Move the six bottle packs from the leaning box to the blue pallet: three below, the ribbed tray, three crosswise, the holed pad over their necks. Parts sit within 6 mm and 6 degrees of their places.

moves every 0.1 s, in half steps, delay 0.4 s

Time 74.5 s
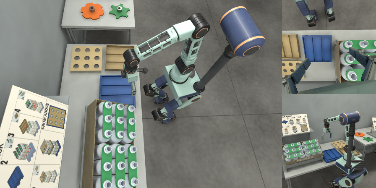C565 R499740372500600500530500405138e577645405

hold
B502502495
B506509484
B511517469
B515524457
B518528449
B519528448
B518526451
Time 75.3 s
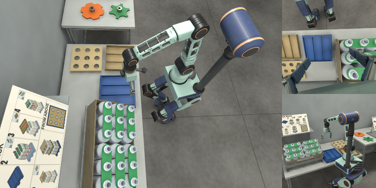C565 R497740373500600500527500404138e576645404

B515521459
B510515472
B504507487
hold
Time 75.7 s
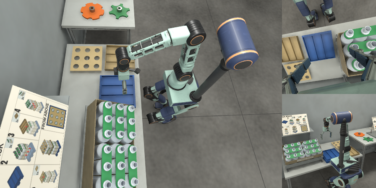C565 R488740375500600500512500401138e571645394

hold
hold
hold
hold
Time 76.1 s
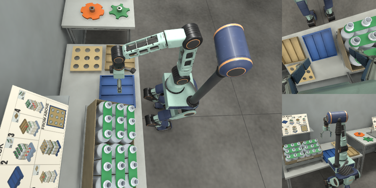C565 R483740376501600500505500400138e567645389

R500496500
R500486500e500486500
R500470500e500468500
R500460500e500458500
R500464500e498460499
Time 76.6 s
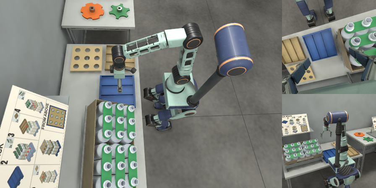C565 R484740377501600500505500400138e567645389

R500474500e498470499
hold
R500498500
hold
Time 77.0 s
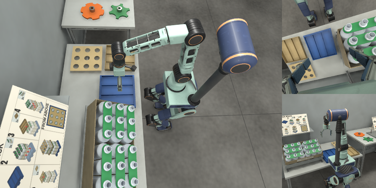C565 R483733377500600500505500400138e567640389

hold
hold
R499500489502492501460
R498498477505484504460
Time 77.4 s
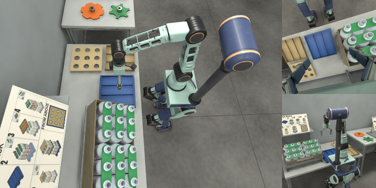C565 R483731377501600500505500400138e567636389

R497498469506476508460
R495498462508470509460
R495498456508468509460
R496498455508468509460
R496498455508466509469
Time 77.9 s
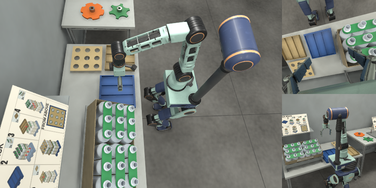C565 R483730374499600501511501401128e567636389

R495498456508466509500
R494498454508466509500
R495498456508466509500
R495500456507466511500
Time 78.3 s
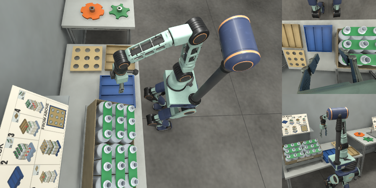C565 R482730365491599506534509406072e569636387

R495502456507466511500
R496502455508466509500
R495504456508466509500
R494504454508466509500
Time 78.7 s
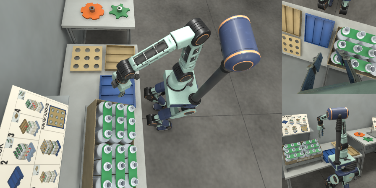C565 R481730355482598509556518419055e570636386

R496504455508468509500
R496506455508466509500
R495508456507466511500
R496508458507466511500
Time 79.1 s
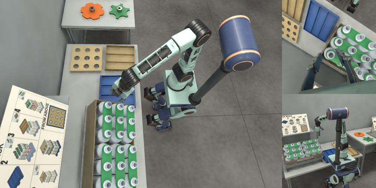C565 R480730345473596509574527438055e570636384

R496508455508466509500
R495508456508468509500
R493510455508466509500
R496510458508468509500
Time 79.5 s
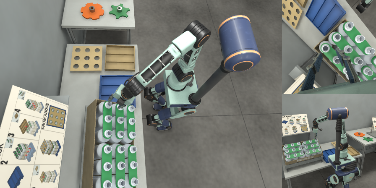C565 R479732336464593507584536460055e569636383

R497510463508470509500
R499508470505476507500
R498506480502484504500
R498502490500492503500
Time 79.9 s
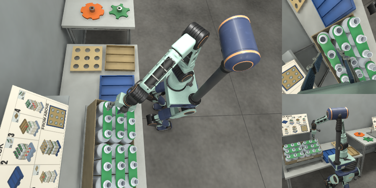C565 R478734326456590502589544486055e567636381

hold
hold
hold
R493514499
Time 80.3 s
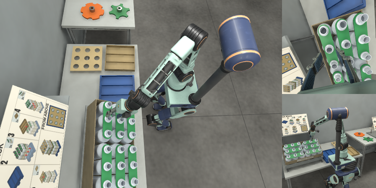C565 R477735319452588498588548503055e566637379

R484530500
R480540499502500501500
R480540499
R483534499
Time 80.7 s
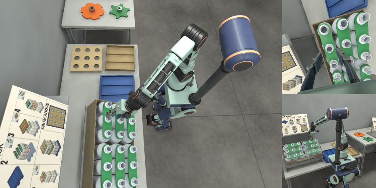C565 R477736319451587497587549505055e566637379

R486528501499500502500
R493516499
hold
hold
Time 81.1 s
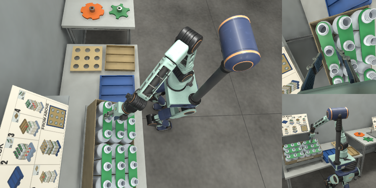C565 R473744318451587498587549505055e560639376

hold
hold
R499500502500500500460
R499500502500500500460
R500500500500500500460
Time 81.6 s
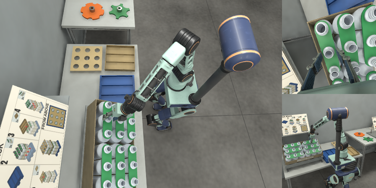C565 R471747318450587497586550505055e558640375

R501500498500500500460
R500500500500500500468
R500500500
hold
Re491502508
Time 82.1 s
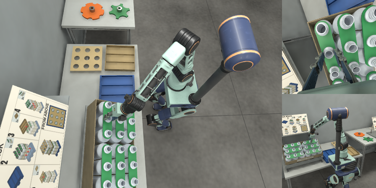C565 R471747319450587497586550505033e558640375

Re482502516
Re479504519
Re479504519
Re478506518
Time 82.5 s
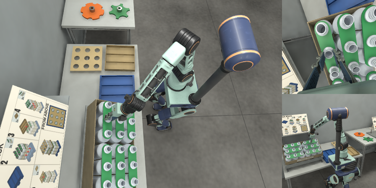C565 R471747318450587497586550505032e558640375

Re476506519
Re474508522
R500502500e471510523
Re470512524
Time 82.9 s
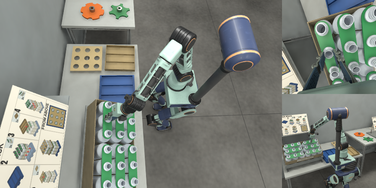C565 R471747318450587497586550505032e554640379

R500502500501500498500e465514526
Re461516528
Re459520531
R503494503e469516528
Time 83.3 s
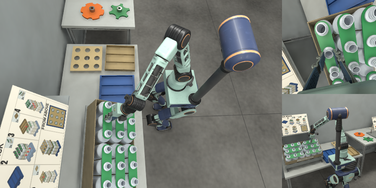C565 R471747318450587497586550505032e549642384

R514476502e500500518
R528452500500500500500e535482511
R544428500e565470510
R550414502e583466506
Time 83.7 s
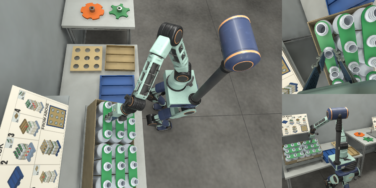C565 R472747318450586497586550505032e541645390

R551410504e591468503
R551416504e581476505
R550420502e549490520
R549418504500502500500e515500536
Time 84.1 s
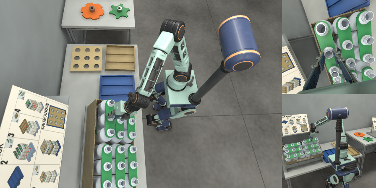C565 R477737319450587497587550505032e548642394

R541416513500510497500
R532416524497518495500
R509440533492526494500
R489462545491532492500
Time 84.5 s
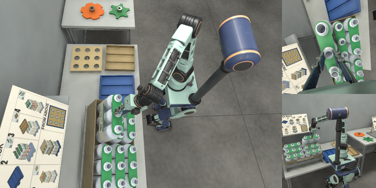C565 R488717319450587497586550505032e564637397

R478476549492534491500
R475482552492534491500
R475484555491534492500
R476488560491534492500
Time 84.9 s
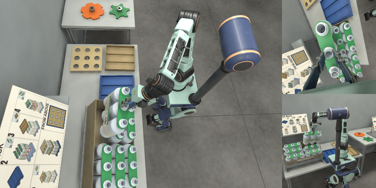C565 R495701324453588501588547493032e563638404

R479490566494534492500
R480492571494536492500
R482496578492536491500
R482498581491534492500
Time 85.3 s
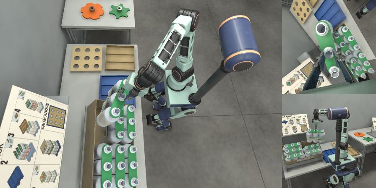C565 R490697336462592505586538467032e562638407

R482498584492532494500e510506529
R484500588494534492500
R483500590492534491500
R482500594492534491500
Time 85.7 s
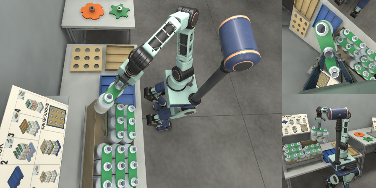C565 R486695352471595509576529442032e562639412

R483502595492534491500
R485502597493536489500
R484502598493534489500
R485504597494534492500
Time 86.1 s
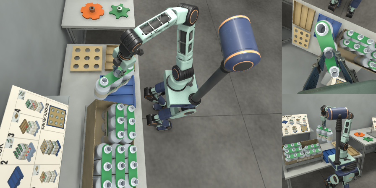C565 R482695371479597509561520423032e564641419

R486512598494534492500e493516530
R486522598494532492500e488520537
R487542593494530492500e489522538
R490560580495526493500
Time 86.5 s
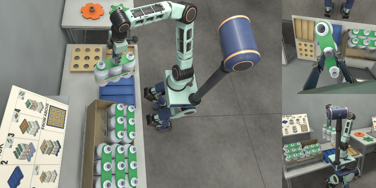C565 R478696392490599506539509409032e563643425

R493578559497520495500
R495592537497512497500
R499602517500506500500e500520531
R501602506
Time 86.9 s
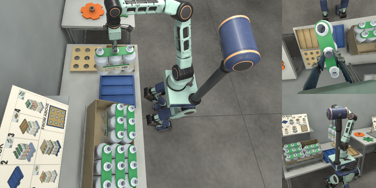C565 R475702414498600501516502401032e561648433

R500604500
R500602500e487524525
R500598500e483526527
R501590498e481526523
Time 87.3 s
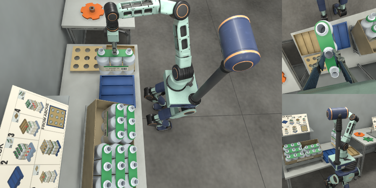C565 R474722423501600500505500400032e560652440

R501570498e484520516
R500546500
R500522500
hold
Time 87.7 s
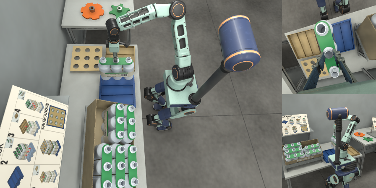C565 R474745423500600500505500400032e557657445

hold
hold
hold
R496510499
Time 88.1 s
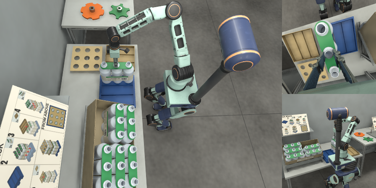C565 R474757423501600500505500400032e554661448

R491522498
R493526499
R497524500
R500522500
R501520498
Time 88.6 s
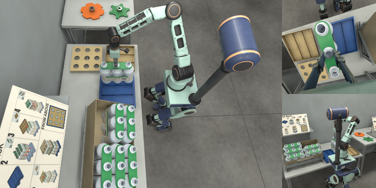C565 R474757423500600500505500400032e554661448

R501512498
hold
hold
R500502500500500500523
